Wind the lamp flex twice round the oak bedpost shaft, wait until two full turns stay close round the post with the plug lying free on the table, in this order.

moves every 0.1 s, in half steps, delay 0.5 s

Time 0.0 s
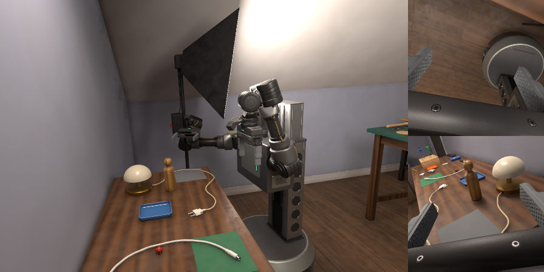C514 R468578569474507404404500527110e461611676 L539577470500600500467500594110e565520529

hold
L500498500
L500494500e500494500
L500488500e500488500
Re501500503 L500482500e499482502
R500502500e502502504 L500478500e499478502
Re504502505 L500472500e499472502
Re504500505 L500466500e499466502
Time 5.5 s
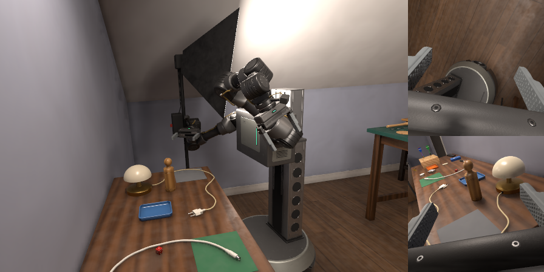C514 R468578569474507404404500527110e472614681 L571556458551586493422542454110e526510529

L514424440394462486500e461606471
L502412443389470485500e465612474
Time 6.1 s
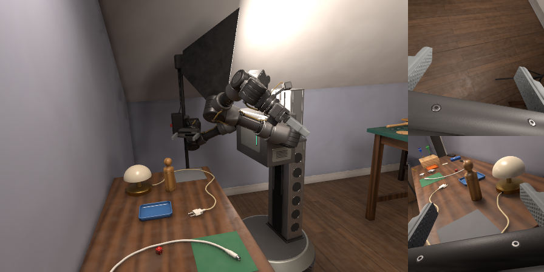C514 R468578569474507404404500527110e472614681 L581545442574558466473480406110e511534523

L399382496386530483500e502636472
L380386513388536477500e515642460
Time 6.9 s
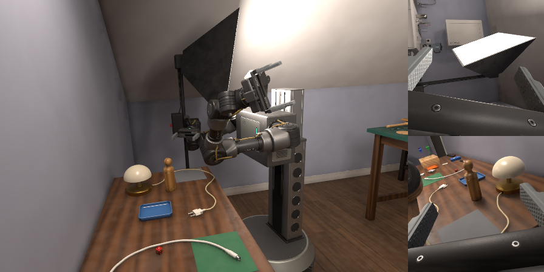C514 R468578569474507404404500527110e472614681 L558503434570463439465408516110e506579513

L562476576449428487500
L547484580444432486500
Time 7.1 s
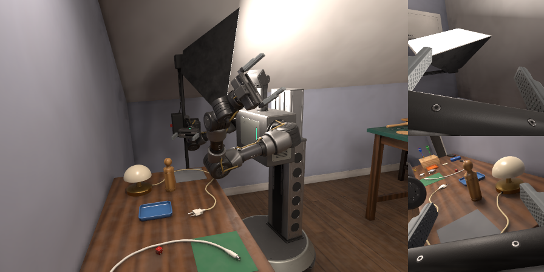C514 R467578569474507404404500527110e472614681 L552495439564439453455421542110e510592505

L527490588436440483500
L493494602421458473500
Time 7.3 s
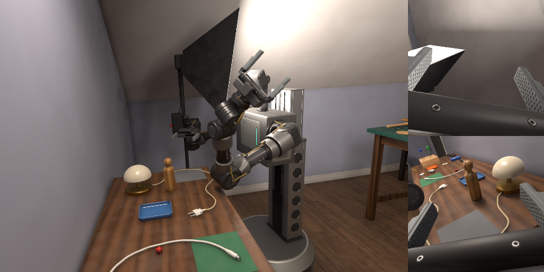C514 R468578569474507404404500526110e472614681 L557491444564427477441434546110e518599492

L442500620397490445500
L401508621390526413500e586426435
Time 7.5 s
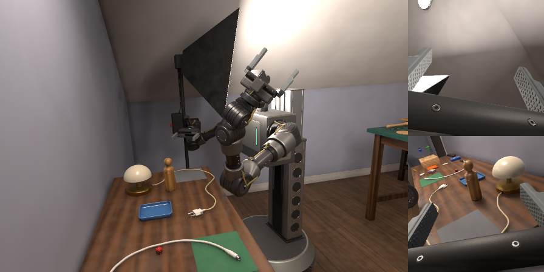C514 R468578569474507404404500526110e472614681 L563487451563422503428444541110e527602480

L381516610397548389500e552420456
L384524593412556380500e522424474
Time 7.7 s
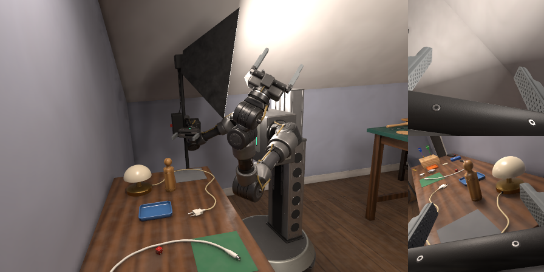C514 R468578569474507404404500526110e472614681 L566486458555422530418455534110e538602468

L395530579425554379500e507432486
L406534567434548377500e503434488
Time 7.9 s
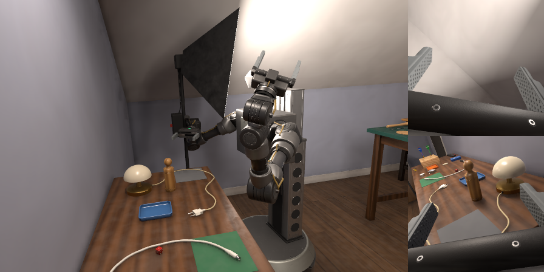C514 R468578569474507404404500526110e472614681 L565486468542429556410473533110e550600459

L419538559436542377500e506436492
L429544548439538373500e507438493
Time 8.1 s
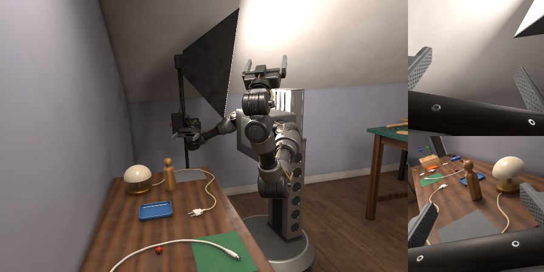C514 R468578569474507404404499526110e472614681 L554487480529442576413517546110e558594453

L438548538441534373500e509438494
L445550528444528372500e513438495
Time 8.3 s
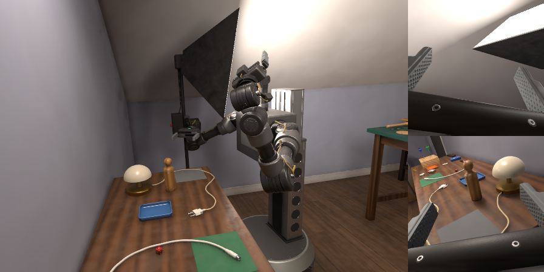C514 R468578569473507404404500527110e472614681 L543489488524454586438561550110e560587450

L449550518448522370500e518442495
L447552510454512369500
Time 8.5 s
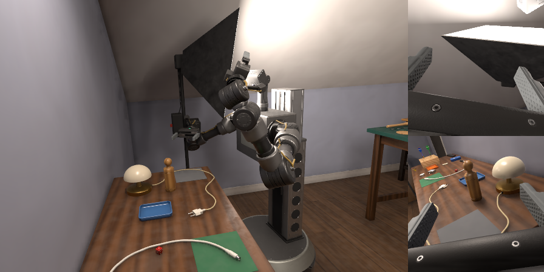C514 R468578569473507404404500527110e472614681 L534493495521464591477588540110e560581449

L434554501462498368500
L415560490473480380500
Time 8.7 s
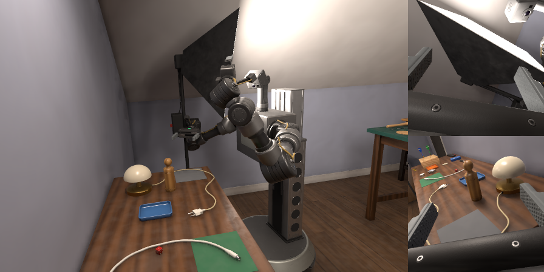C514 R468578569474507404404500527110e472614681 L527497499520474594520595522110e560576449

L385576477482456398500
L360600460485432419500
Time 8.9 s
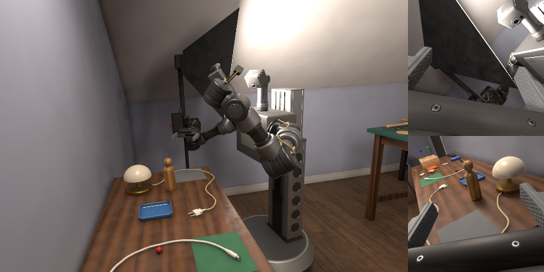C514 R468578569474507404404500527110e472614681 L521502502520483596560580502110e561570448

L356620441482420444500
L370632424474420463500
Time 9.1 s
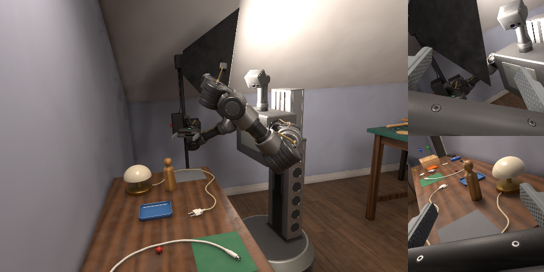C514 R468578569474507404404500527110e472614681 L516508502518489598588546489110e562565448

L392638414468428473500e526492494
L414644410462434474500
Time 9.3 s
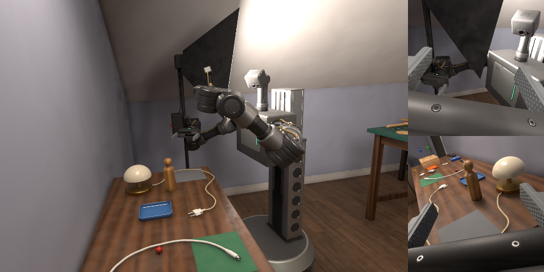C514 R468578569474507404404500527110e472614681 L507513501507493600599508494110e565561448

L437650408457440471500
L458652409454444464500
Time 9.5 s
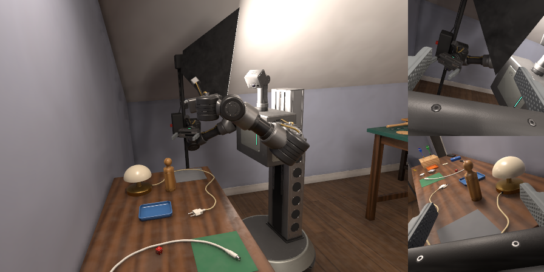C514 R468578569474507404404500527110e472614681 L493523497483499598597483517110e568558447

L481642422459452457500e511476502
L497628440464458454500e504470505
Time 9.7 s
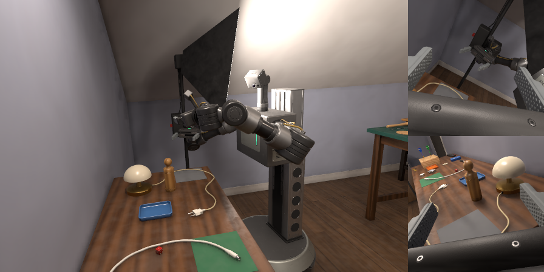C514 R468578569474507404404500526110e472614681 L482536490460511591587475542110e572557446

L511606459471462454500e500464507
L520584475477466455500e493464510
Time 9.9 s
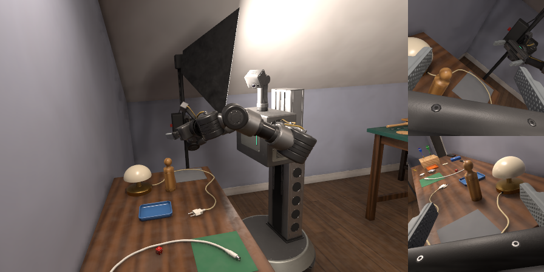C514 R468578569474507404404500527110e472614681 L474550481444525579574473562110e574556445

L527570482482468459500e492462512
L529556486484468463500e491462513
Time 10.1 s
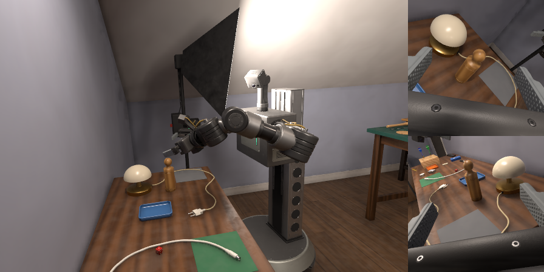C514 R468578569474507404404500526110e472614681 L470565473435543563558474577110e575556445

L532548485486468467500e494460513
L535540485487470469500e495460514
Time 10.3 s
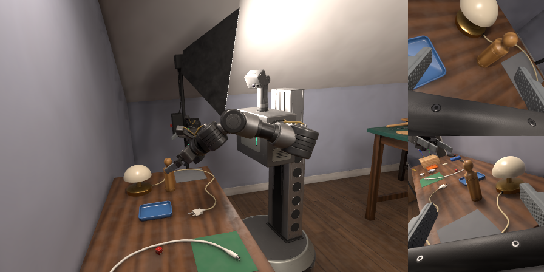C514 R468578569474507404404500526110e472614681 L470577467436559549544475586110e576553445

L534532482486472474500e494466513
L533526479487472477500e495468514
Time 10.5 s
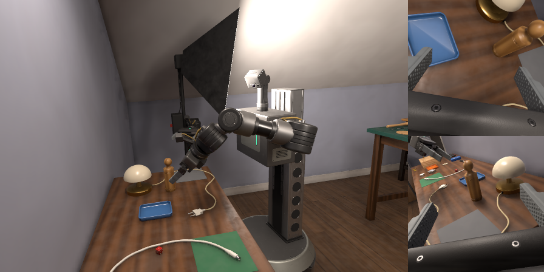C514 R468578569474507404404500527110e472614681 L473585465440571538530475592110e576550446

L535522478487472479500e497470512
L535518478488474482500e499470512
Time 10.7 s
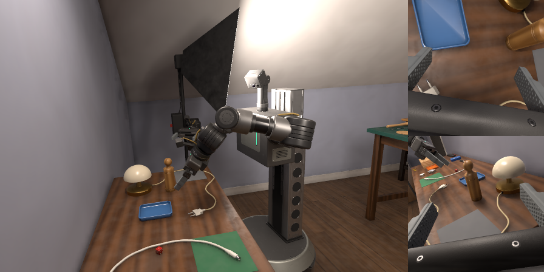C514 R468578569474507404404500527110e472614681 L475590464446579528517477596110e575547447

L533514476488476485500e500474510
L529510479489480488500e500476510
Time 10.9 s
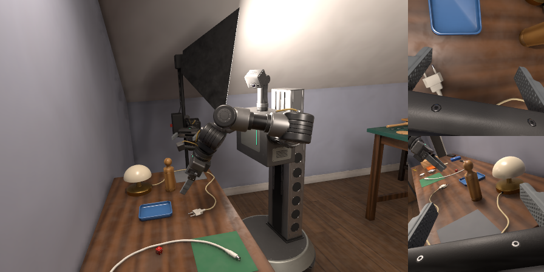C514 R468578569474507404404500526110e472614681 L479594462451585520505480598110e574543449

L526508479490482490500e500478510
L522506481491484492500
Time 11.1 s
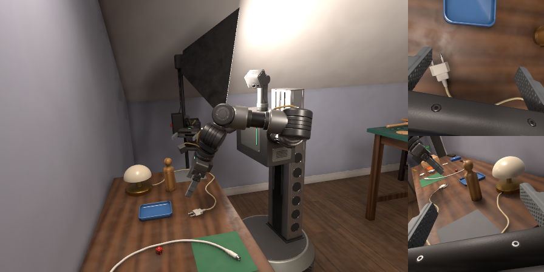C514 R468578569474507404404500526110e472614681 L482596460456589512495484599110e574540450

L521504483493486493500
L516504487495490494500
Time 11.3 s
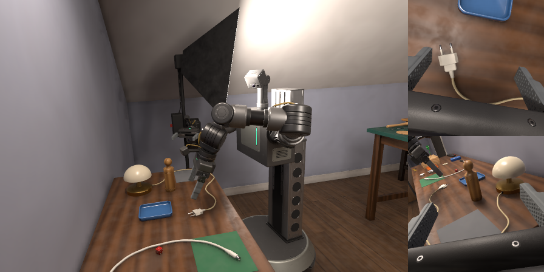C514 R468578569474507404404500526110e472614681 L485598458460592505485489598110e574537451

L512502489495492497500e501488506
L507500493497494498500
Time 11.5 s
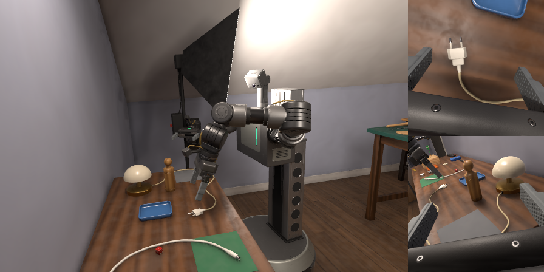C514 R468578569474507404404500526110e472614681 L488599456464593499479493597110e574535452

hold
L502500501498500499500
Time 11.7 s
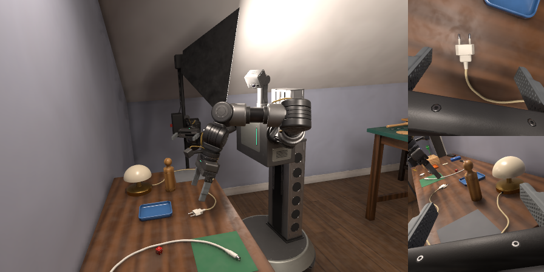C514 R468578569474507404404500526110e472614681 L490599454466594494473496596110e574533452

hold
hold
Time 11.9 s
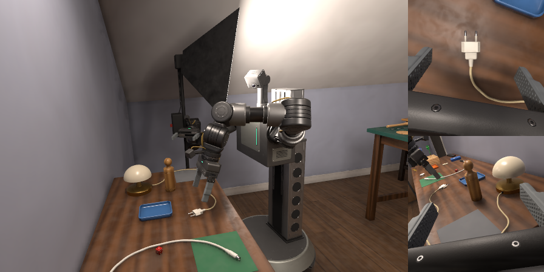C514 R468578569474507404404500526110e472614681 L492600452468594492470498595110e574533453

hold
L495528497500492500460
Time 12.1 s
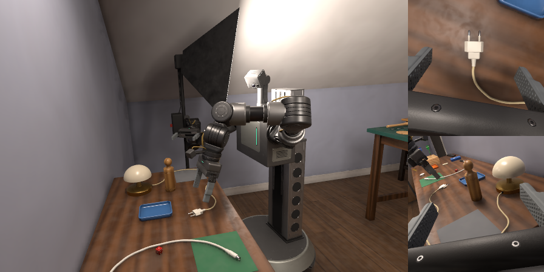C514 R468578569474507404404500526110e472614681 L492600452469595490468499595110e575531453

L487558494500484500460
L482578490500478500460
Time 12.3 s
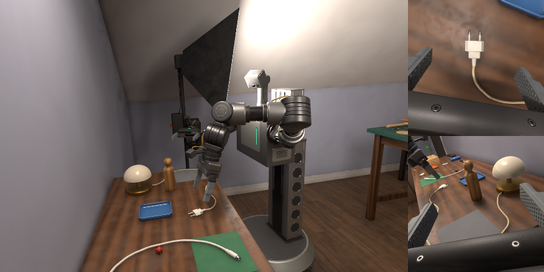C514 R468578569474507404404500526110e472614681 L492600452469595490468500595110e574531453

L480576491500478500460
L486562493500480500469
L489548495500486500500
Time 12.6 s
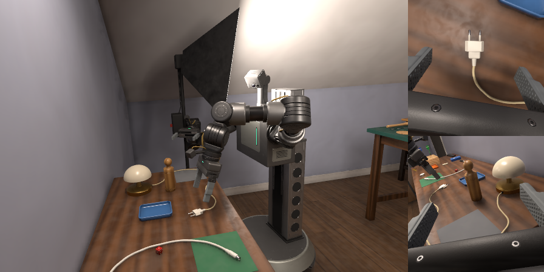C514 R468578569474507404404500526110e472614681 L492600452469595490468500595110e574531453

L494526498499492502500
hold
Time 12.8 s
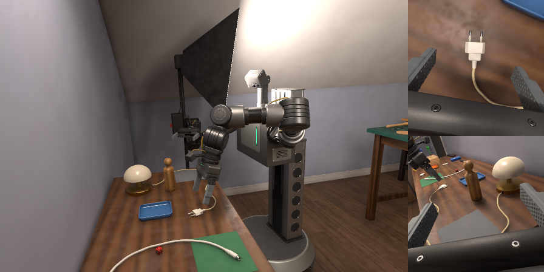C514 R468578569474507404404500527110e472614681 L491605451470595488464500593093e573533453

L500504500500500500460
L500504500501500498460
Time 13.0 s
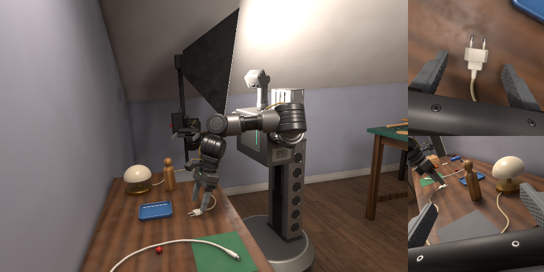C514 R467578569473507404404500527110e472614681 L489612450471595486457500590064e569537452

L502504497500500500465
L501504498500500500500
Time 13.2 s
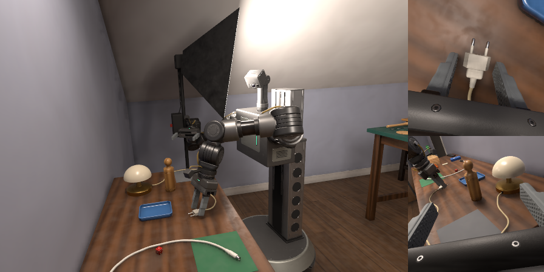C514 R468578569474507404404500527110e472614681 L488617450472595484452500588048e567539452

hold
hold
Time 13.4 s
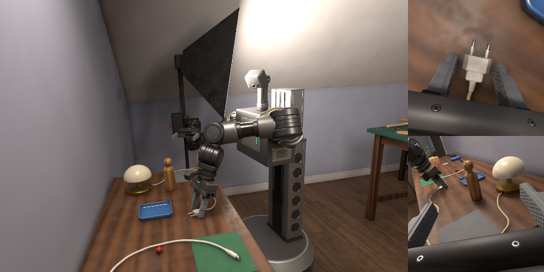C514 R468578569474507404404499526110e472614681 L488618450471594484451500587047e567540452

hold
L494478501499504502500
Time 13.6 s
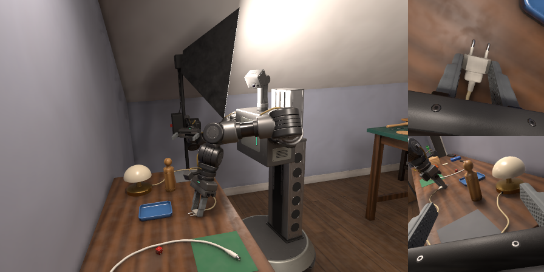C514 R468578569474507404404500527110e472614681 L488618450472595484451500587034e566540452

L487448505497506505500
L475414512496512509500
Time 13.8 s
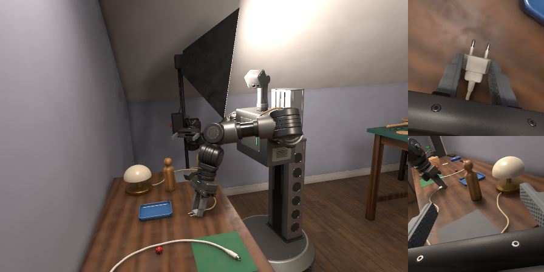C514 R468578569474507404404500527110e472614681 L488618450471594484451500587034e567540452

L464400517495516511500
L444400518496520509500
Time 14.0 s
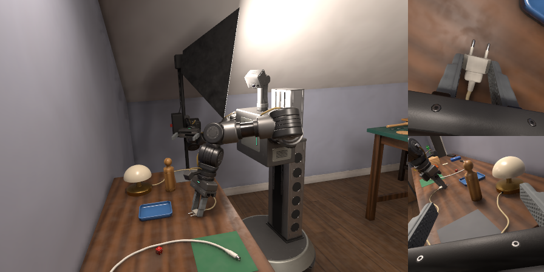C514 R468578569474507404404500527110e472614681 L488618450471594484451500587034e566540452

L424406516497522508500e459454540
L406418518498524506500e439456550
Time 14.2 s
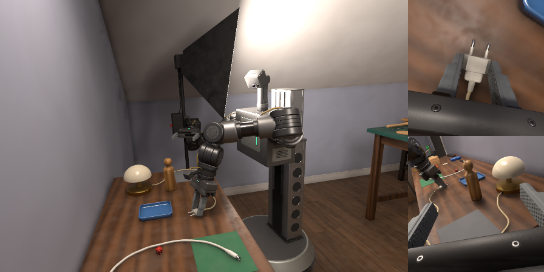C514 R468578569474507404404500526110e472614681 L487616450471594484452500588034e567540452

L395430523495524507500
L389452531497522505500
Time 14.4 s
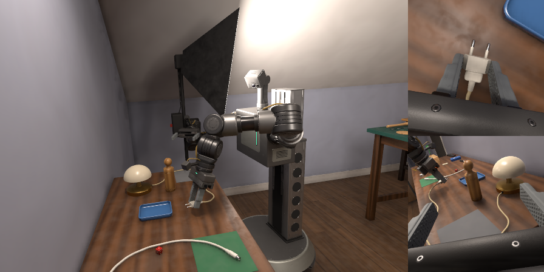C514 R468578569474507404404500526110e472614681 L485607451467593484456500590034e567537453

L385470540498522503500
L386488553499522504500
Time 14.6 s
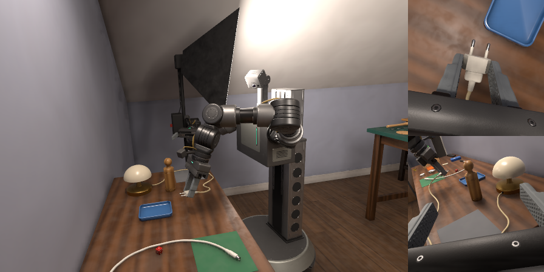C514 R468578569474507404404499527110e472614681 L479598453463592485462500593034e566533455

L395498566499522504500
L405504583499520504500
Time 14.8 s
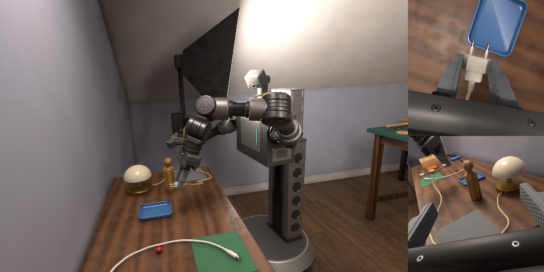C514 R468578569473507404404500527110e472614681 L470590455460591488470499595034e561528460

L418506596499520504500e431510569
L434506608499520502500e446504565
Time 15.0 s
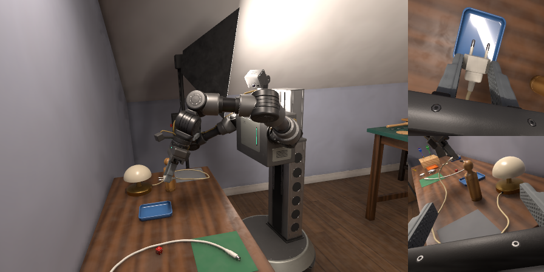C514 R468578569473507404404500527110e472614681 L459586458458590490477500597034e552526466

L450504613497522501500e462498559
L469502620494520501500
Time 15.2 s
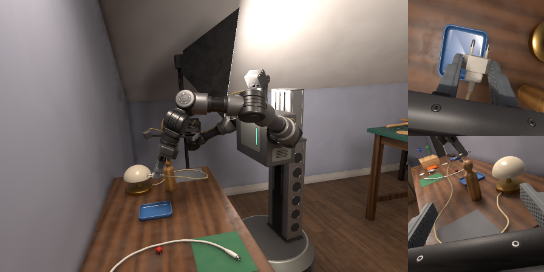C514 R467578569473507404404500527110e472614681 L449585463457590493484500599034e543527473

L486502624492520502500
L500504624491518503500
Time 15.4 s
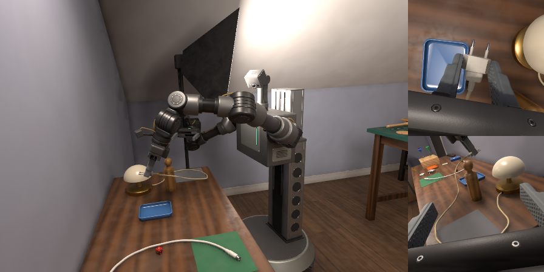C514 R468578569473507404404500527110e472614681 L440586471456590496491500600034e534528480

L509510622492516504500
L520520620494514508500e505490503
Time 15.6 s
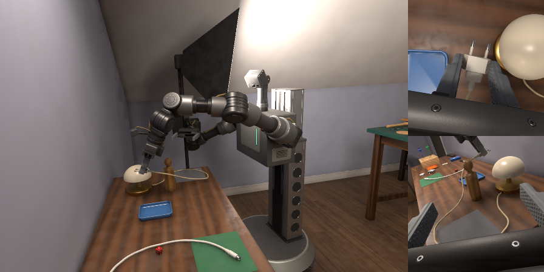C514 R467578569473507404404500527110e472614681 L434586482455589499497500600034e529529487

L530532615497512512500e507494493
L547544605500512514500
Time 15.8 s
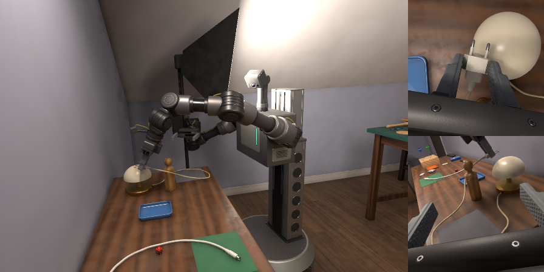C514 R467578569474507404404500527110e472614681 L431587493455589499504503600034e526528492

L560550594502512516500
L576550576504510515500
